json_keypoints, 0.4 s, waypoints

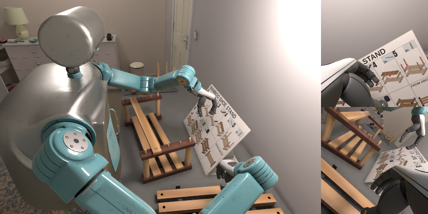R 518 -196 158, 0 1 -100, 11 99 1, 44, tips 15 17 124, 21 76 125, 4 76 126. L 569 113 250, 2 -17 -98, -99 -15 0, 43, tips 15 -18 124, 21 -76 125, 4 -76 126. Base. Camera 206 -555 767, 17 82 -55, 98 -20 0
{"right": {"points": [518.3, -196.5, 278.2, 514.8, -227.7, 158.0, 521.6, -163.9, 158.4], "thumb": [15.0, 17.1, 124.5], "index": [21.1, 76.1, 125.4], "middle": [3.5, 76.5, 125.6]}, "left": {"points": [566.3, 133.4, 368.7, 538.1, 108.1, 250.5, 600.4, 117.6, 250.4], "thumb": [15.0, -18.1, 124.4], "index": [21.2, -75.9, 125.5], "middle": [3.8, -76.4, 125.6]}, "base": [0.0, 0.0, 0.000]}

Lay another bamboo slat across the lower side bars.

{"right": {"points": [517.3, -201.8, 160.5, 513.0, -234.6, 40.6, 520.3, -170.1, 40.3], "thumb": [15.1, 16.5, 124.5], "index": [21.1, 76.1, 125.5], "middle": [3.5, 75.8, 125.5]}, "left": {"points": [566.1, 133.2, 368.5, 537.9, 107.9, 250.4, 600.2, 117.5, 250.3], "thumb": [15.0, -17.5, 124.4], "index": [21.2, -75.7, 125.5], "middle": [3.8, -75.6, 125.6]}, "base": [-0.3, 0.3, 0.000]}
